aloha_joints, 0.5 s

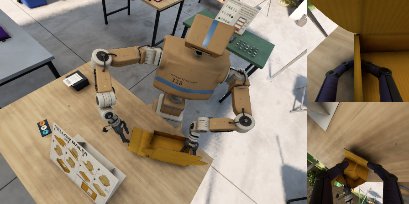R joints 112 48 -124 89 -45 29 -65, 468 -280 121, 12 47 -87, -90 -33 -30, 45, tips 0 -31 146, 0 31 147. L joints 84 11 -112 99 -63 -55 -95, 492 121 21, 70 -1 -71, 1 -100 2, 4, tips 0 10 143, 0 -11 144. Torso joints 473. Base. Camera 721 -193 952, -54 2 -84, -20 97 15
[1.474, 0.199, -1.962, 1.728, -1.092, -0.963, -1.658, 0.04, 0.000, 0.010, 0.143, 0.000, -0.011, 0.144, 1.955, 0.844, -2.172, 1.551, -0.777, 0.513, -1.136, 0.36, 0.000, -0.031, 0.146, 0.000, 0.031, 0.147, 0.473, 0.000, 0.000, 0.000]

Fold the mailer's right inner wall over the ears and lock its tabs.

[1.460, 0.193, -1.983, 1.721, -1.069, -1.001, -1.665, 0.00, 0.000, 0.004, 0.141, 0.000, 0.002, 0.139, 1.892, 0.951, -2.172, 1.588, -0.695, 0.399, -2.060, 0.36, 0.000, -0.031, 0.146, 0.000, 0.031, 0.147, 0.472, 0.000, 0.000, 0.000]
